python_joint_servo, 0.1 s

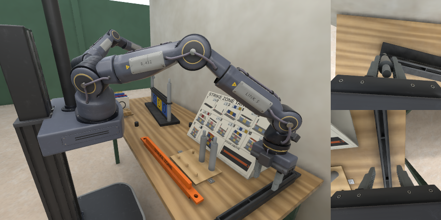R joints 34 66 -23 46 7 57 -44, 503 -595 96, 0 0 -100, -1 -100 0, 50. L joints 38 49 14 50 -20 55 -27, 615 541 267, 33 0 -94, 0 -100 0, 27. Torso joints 587. Base. Camera 12 -801 502, 45 82 -35, 88 -48 0
right.servo_j([0.590, 1.143, -0.406, 0.800, 0.124, 0.991, -0.771])
right.gripper.move(0.050)
left.servo_j([0.660, 0.862, 0.243, 0.877, -0.352, 0.958, -0.469])
left.gripper.move(0.027)
torso.move(0.587)
base.move(0.000, 0.000, 0.000)

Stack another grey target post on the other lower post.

right.servo_j([0.590, 1.144, -0.407, 0.799, 0.124, 0.992, -0.770])
left.servo_j([0.663, 0.869, 0.242, 0.878, -0.351, 0.949, -0.471])
left.gripper.move(0.018)
